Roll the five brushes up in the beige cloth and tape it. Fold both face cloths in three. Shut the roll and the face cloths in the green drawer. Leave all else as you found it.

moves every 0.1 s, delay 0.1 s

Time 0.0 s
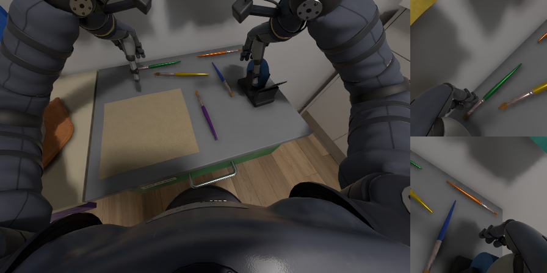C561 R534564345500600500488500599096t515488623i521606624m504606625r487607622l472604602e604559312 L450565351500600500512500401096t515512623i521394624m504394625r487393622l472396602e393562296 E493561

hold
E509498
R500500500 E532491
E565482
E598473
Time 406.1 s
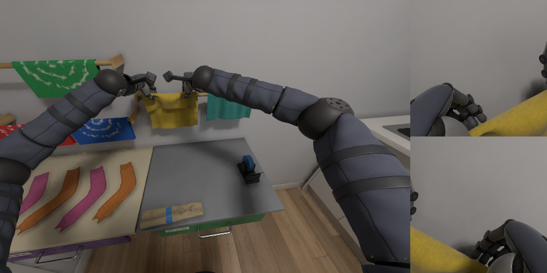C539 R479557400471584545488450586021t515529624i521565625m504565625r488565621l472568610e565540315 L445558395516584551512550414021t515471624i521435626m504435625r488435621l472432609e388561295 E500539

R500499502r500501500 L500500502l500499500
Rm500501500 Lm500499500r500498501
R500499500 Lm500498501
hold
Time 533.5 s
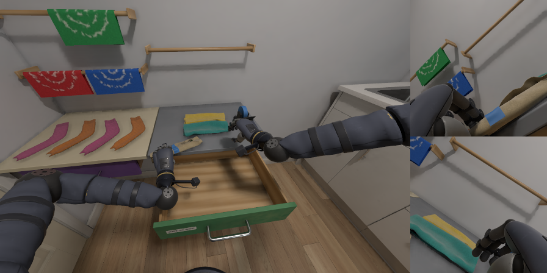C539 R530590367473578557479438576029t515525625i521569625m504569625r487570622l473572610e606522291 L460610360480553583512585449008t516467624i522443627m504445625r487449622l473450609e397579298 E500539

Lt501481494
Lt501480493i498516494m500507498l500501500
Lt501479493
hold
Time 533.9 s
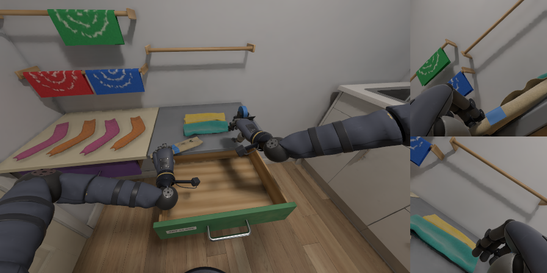C539 R530590367473578557479438576029t515525625i521569625m504569625r487570622l473572610e606522291 L460610360480553583512585449008t516467624i521443627m504445626r487449622l473450609e397579298 E500539

Li499517494l500501500
L500503501m501507497
L500501500t500479493
L500500500
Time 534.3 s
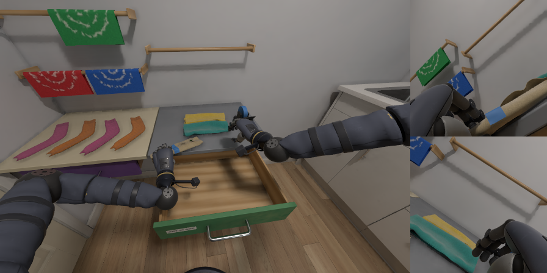C539 R530590367473578557479438575029t515525625i521569625m504569625r487570622l473572610e606522291 L460610360480553583512585449008t517467624i522443627m504446626r487450622l473451609e397579298 E500539

L500498500m500507497
L500496499t500478492
L500494498
L500493498
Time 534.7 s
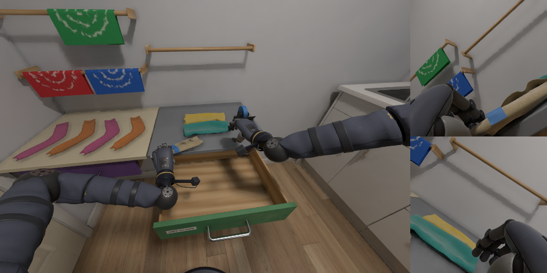C539 R530590367473578557479438576029t515525625i521569625m504569625r487570622l473572610e606522291 L460608359480553582512585448007t518467625i522444627m504447625r487451621l473451609e396579298 E500539

L500492497m501506497
L500491497
L500490497
L501491497i498516494
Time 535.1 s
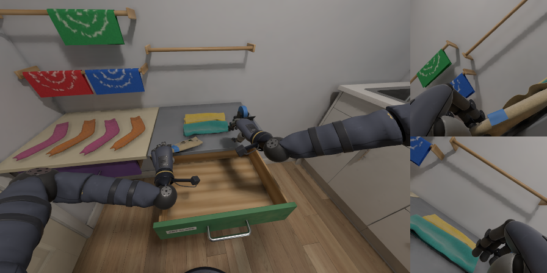C539 R530590367473578557479438576029t515525625i521569625m504569625r487570622l473572610e606522291 L460605358480553582512585448007t518467625i522444627m504447625r488451621l473451609e396577298 E500539

L500493498
L500496499
Lt500477492i498516494
Lm500507497
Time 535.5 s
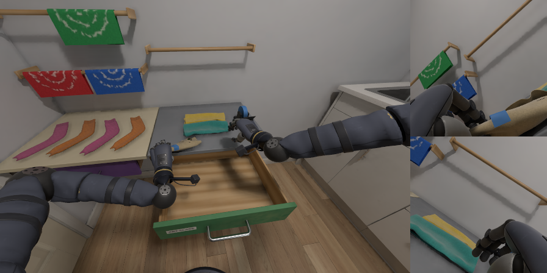C539 R530590367473578557479438576029t515525625i521569625m504569625r487570622l473572610e606522291 L460602357480553582512585448007t517467625i522444627m504446626r488452621l473451609e395577298 E500539

hold
Lt500477492i498517494
Lt500480493i498515494
Lt500478493i499517494
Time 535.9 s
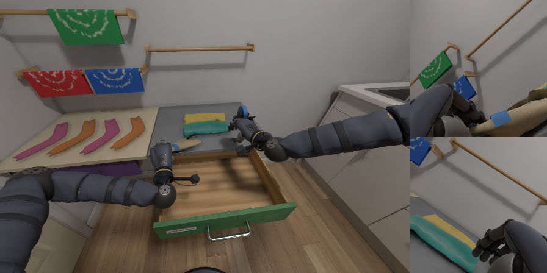C539 R530590367473578557479438576029t515525625i521569625m504569625r487570622l473572610e606522291 L461602357480553582512585448007t517467625i521444627m504447626r488452621l472451609e395577298 E500539

Lt500476492i500517494m501508497
hold
Lt500477492
Lt500476492
